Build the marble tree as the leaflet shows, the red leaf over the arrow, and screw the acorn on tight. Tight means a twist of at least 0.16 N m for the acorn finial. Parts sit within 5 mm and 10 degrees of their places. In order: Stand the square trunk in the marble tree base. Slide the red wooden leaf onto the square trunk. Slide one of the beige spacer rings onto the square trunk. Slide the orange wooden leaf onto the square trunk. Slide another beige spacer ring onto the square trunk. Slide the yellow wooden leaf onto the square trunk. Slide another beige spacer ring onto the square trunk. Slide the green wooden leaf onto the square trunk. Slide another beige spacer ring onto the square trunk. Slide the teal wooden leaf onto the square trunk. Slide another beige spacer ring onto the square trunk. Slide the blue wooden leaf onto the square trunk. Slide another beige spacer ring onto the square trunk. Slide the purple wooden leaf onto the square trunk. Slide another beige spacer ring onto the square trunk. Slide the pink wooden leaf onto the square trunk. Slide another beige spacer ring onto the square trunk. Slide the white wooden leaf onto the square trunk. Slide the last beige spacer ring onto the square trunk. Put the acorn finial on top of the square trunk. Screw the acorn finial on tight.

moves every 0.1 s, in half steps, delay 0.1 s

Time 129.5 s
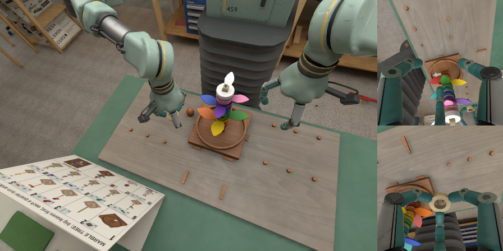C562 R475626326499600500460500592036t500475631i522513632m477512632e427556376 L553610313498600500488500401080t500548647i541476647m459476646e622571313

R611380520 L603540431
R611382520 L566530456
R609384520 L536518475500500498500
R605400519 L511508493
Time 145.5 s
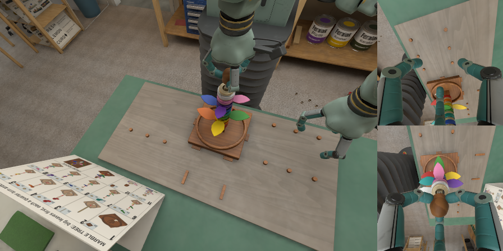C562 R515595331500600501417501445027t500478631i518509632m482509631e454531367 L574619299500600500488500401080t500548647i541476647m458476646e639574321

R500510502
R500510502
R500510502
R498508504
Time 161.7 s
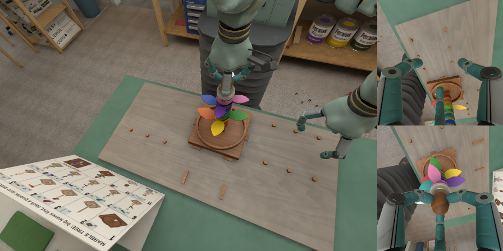C562 R514600331499600500402499478028t500478631i520511631m482510632e453535366 L574619299500600500488500401080t500548647i541476647m458476646e639574321

R498498504500644500500
R498498502498644500500
R498498502498644500500
R500498504500644502500
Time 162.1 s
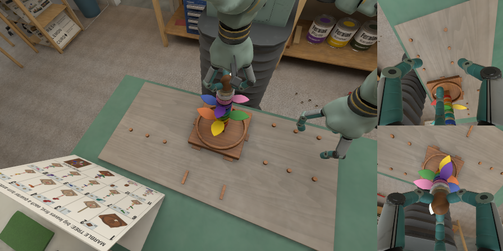C562 R514600331500600500420499560028t500478632i520511631m482510632e453536365 L574619299500600500488500401080t500548647i541476647m458476646e639574321

R500498504500644500500
R500498504500644500500e497522490
R498498504500644500500
R498498504500644500500
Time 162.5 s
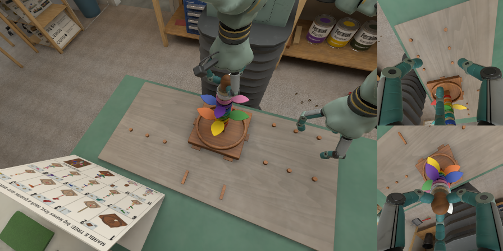C562 R514600331500600501494499600028t500478632i520511631m482510632e452538364 L574619299500600500488500401080t500548647i541476647m458476646e639574321

R498498502500644500500
R500498504500644500500
R500498504500644500500
R500498504500644502500
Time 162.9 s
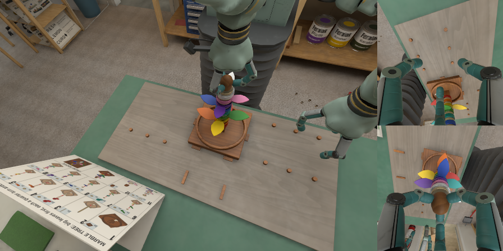C562 R514600331500600501572499569028t500478632i520511631m482510632e451542363 L574619299500600500488500401080t500548647i541476647m458476646e639574321

R500498504500644502500
R500498504500642500500m508493494
R500498504498634500500
R498498504498618500500
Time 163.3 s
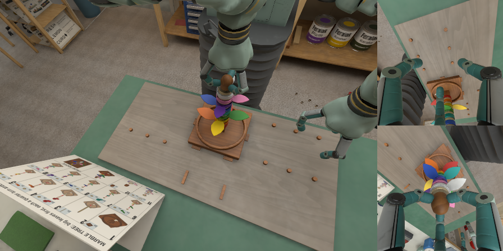C562 R514600331500600501599500490028t500478632i520511631m482510632e451545362 L574619299500600500488500401080t500548647i541476647m458476646e639574321

R498498502500586500500
R500498502500548500500
hold
R500498504
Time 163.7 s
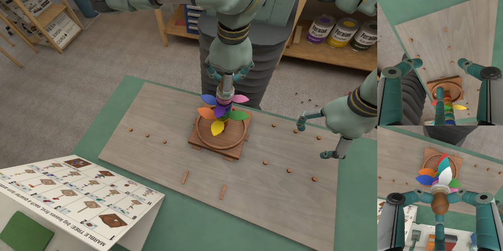C562 R514600331500600500578500437028t500478632i519510631m481510631e451548361 L574619299500600500488500401080t500548647i541476647m458476646e639574321

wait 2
Rt500503499i495498498m505497498
R498496504t500500501i499500500m501500500
Rt500498500i501501500m499501500
Rt500497500i502501500m498501500
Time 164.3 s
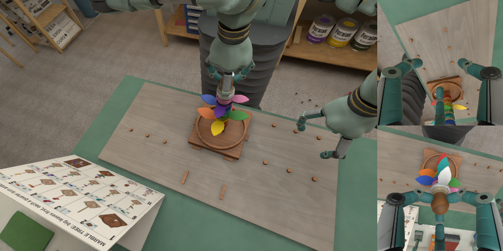C562 R514600331500600500577500436029t500477632i520511632m481510632e451548361 L574619299500600500488500401080t500548647i541476647m458476646e639574321

Rt500497499i502501499m498501499
hold
hold
Rm499500500
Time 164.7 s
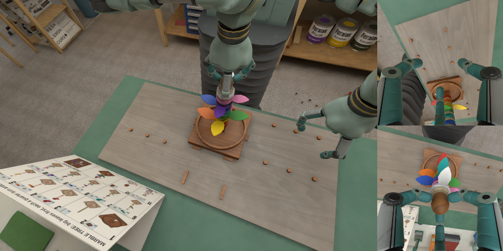C562 R514600331500600500577500436034t500474632i522512631m479511631e451548361 L574619299500600500488500401080t500548647i541476647m458476646e639574321

R500498502500488500500
R500496502500466500500i500500501m499501501
R500496504500430500500t500500501i501501501
R498496504500396500500m499502501
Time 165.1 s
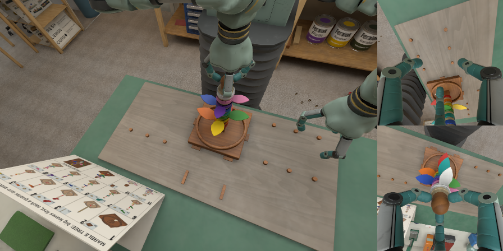C562 R514599331500600500584500445036t500474631i522512631m478512632e451547361 L574619299500600500488500401080t500548647i541476647m458476646e639574321

R497498506500372500500
R498496504500360498500t500499500e499486506
R498496504500358498500
R498496504500356498500
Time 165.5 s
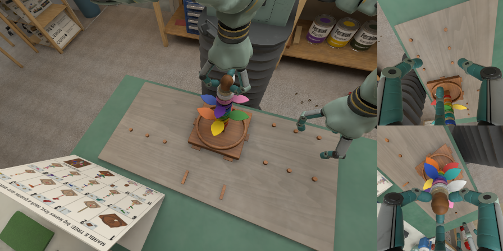C562 R514599331500600501598500518037t500473632i523513632m477513632e451544362 L574619299500600500488500401080t500548647i541476647m458476646e639574321

R498496504500356500500
R498498504498356500500
R500498504498358500500
R500498504500358500500
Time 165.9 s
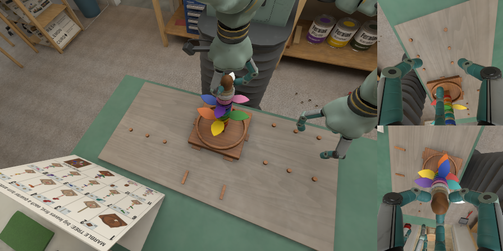C562 R514599331500600501550499586038t500473632i523513632m477513632e451541364 L574619299500600500488500401080t500548647i541476647m458476646e639574321

R500496504500356500500
R498498502500356500500
R498498502500356498500
R498498504500356498500
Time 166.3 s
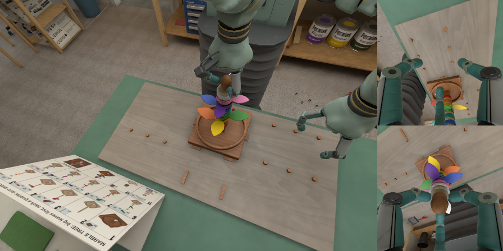C562 R514599331500600501467499594038t500473632i523513632m477513632e452538365 L574619299500600500488500401080t500548647i541476647m458476646e639574321

R500498504500356500500
R500496504498356500500
R500496504498358500500
R498498504500358498500
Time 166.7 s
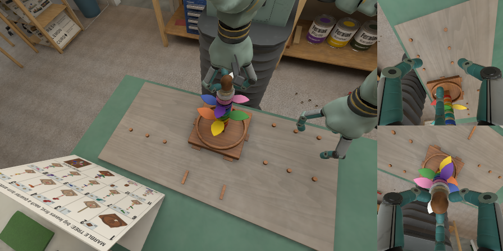C562 R514599331499600500407499536038t500473632i523513632m477513632e453535365 L574619299500600500488500401080t500548647i541476647m458476646e639574321

R498498504500356500500
R498498502500356500500
R500498502500356500500
R500498504500356500500
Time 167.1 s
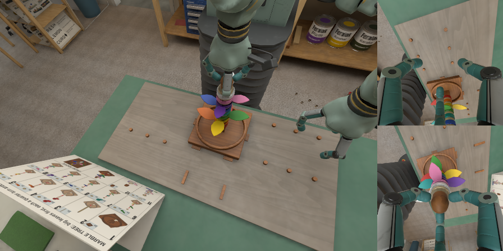C562 R514599331500600500412500452038t500473632i523513632m477513632e453534366 L574619299500600500488500401080t500548647i541476647m458476646e639574321

R500498504500356500500
R498498504500356500500
R498498504500366500500t500509500i493496500m507496500
R498498504500384498500t500502500i499500500m501499499
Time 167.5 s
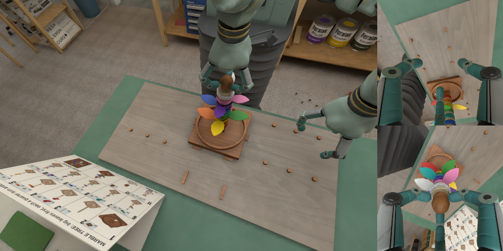C562 R514599331500600500479500402037t500473632i523513632m477513632e453532367 L574619299500600500488500401080t500548647i541476647m458476646e639574321

R500498504500416500500t500504499i496498498m505497498
R500498504500452500500t500504497i493496495m508496495
R500498504500492500500t500507496i490494494m510494494
R500498504500530500500m509495495
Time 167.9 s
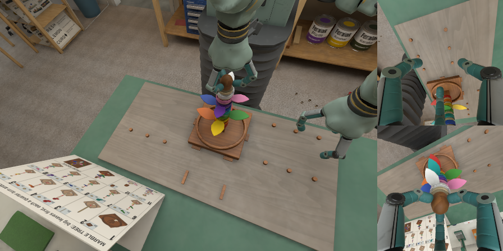C562 R514600331500600500526500404029t500477632i519512631m481511631e453532367 L574619299500600500488500401080t500548647i541476647m458476646e639574321

R498498504500570500500t500507497m509495495
R498498504500606500500
R498500502500630500500e499516492
R500500502500640500500
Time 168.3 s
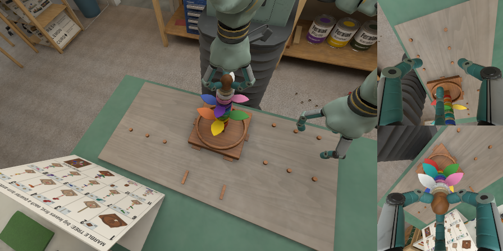C562 R514600332500600500483500401028t500478631i519511631m482511631e453532367 L574619299500600500488500401080t500548647i541476647m458476646e639574321

R500500502500642500500
R500498504500644500500
R498498504500644500500
R498498504500644500500
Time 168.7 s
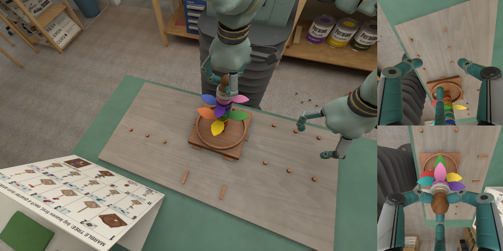C562 R514600331500600501414500449028t500478631i519511631m482511631e453534366 L574619299500600500488500401080t500548647i541476647m458476646e639574321

R498498504500644502500
R500498504500644502500
R500498502500644502500
R500498502498644500500
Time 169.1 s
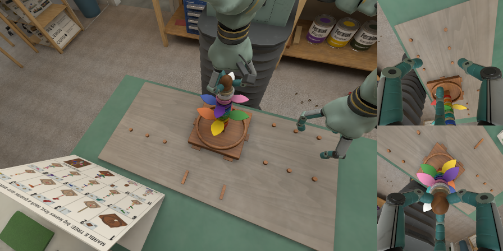C562 R514600332500600501405499532028t500478631i519511631m482511631e452536365 L574619299500600500488500401080t500548647i541476647m458476646e639574321

R498498502498644500500
R498498504500644500500
R498498504500644500500e497522492
R500498504500644500500
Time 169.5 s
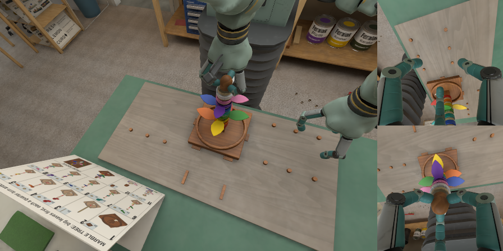C562 R514600331500600501463500593028t500478631i519511631m482511631e452537365 L574619299500600500488500401080t500548647i541476647m458476646e639574321

R500498504500644500500
R500498504500642500500
R498498504500642500500
R500498504500644500500
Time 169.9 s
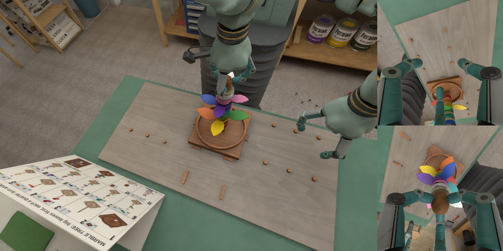C562 R514600331500600500546500589028t500478631i519511631m482511631e451541364 L574619299500600500488500401080t500548647i541476647m458476646e639574321

R500498504500644500500
R500498504502644500500i491495496m508493495
R500498504502644500500
R498498504500644500500
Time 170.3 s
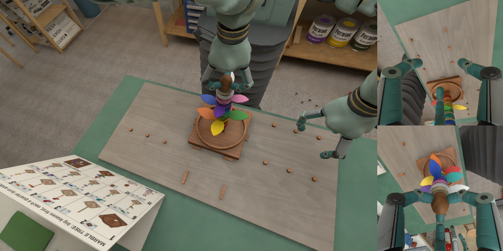C562 R514600331500600500598500522028t500478631i519511631m482510631e451544363 L574619299500600500488500401080t500548647i541476647m458476646e639574321

R498498504500634500500
R498498504500618500500
R500498504500586500500
R500498502500550500500
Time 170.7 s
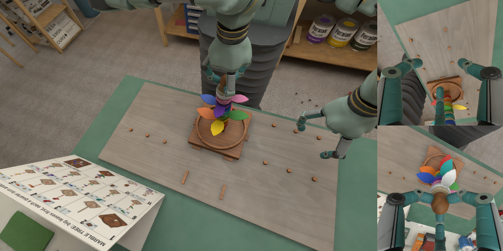C562 R514600332500600500585500447028t500478632i519511631m481510631e450547362 L574619299500600500488500401080t500548647i541476647m458476646e639574321

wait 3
Rt500505498i494496497m506496497
Rt500502499i498499499m502498499
Rt500499500i501500500m499500500
Rt500498500i502501500m498501500
Rt500497500i503501500m497501500
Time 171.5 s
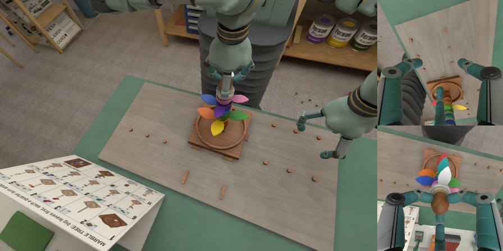C562 R514600331500600500576500436030t500477632i520512632m480511632e450548361 L574619299500600500488500401080t500548647i541476647m458476646e639574321

Ri502501500m498501500
hold
Rt500499500m499501500
R498496504500496500500i501501501m499501501
R498496504500476500500t500499501m499501501
R500496504498448500500m499501501
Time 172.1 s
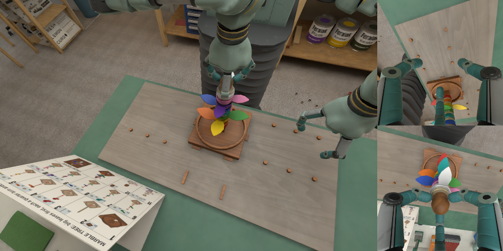C562 R514600331500600500577500437036t500474632i522513632m478512632e450548361 L574619299500600500488500401080t500548647i541476647m458476646e639574321

R500498504498412500500
R500498504498382500500
R498496504500364500500e502486504
R498496504500358500500
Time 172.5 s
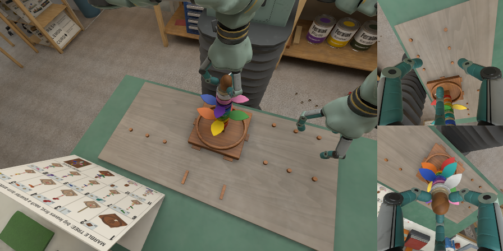C562 R514600331500600500599500486037t500473633i523514633m477513633e450546362 L574619299500600500488500401080t500548647i541476647m458476646e639574321

R500498504500358500500
R500498502500358500500
R500498502500356500500
R498496504500356498500
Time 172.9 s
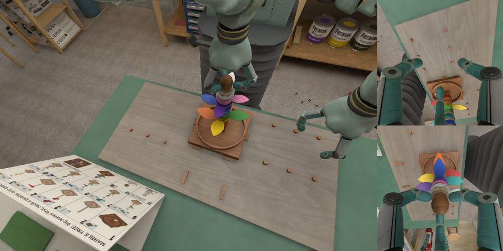C562 R514600331500600500576500565037t500473633i523514633m477513633e451543363 L574619299500600500488500401080t500548647i541476647m458476646e639574321

R498498504500356498500
R498496504498356498500
R500498504498356500500
R500498504498356500500
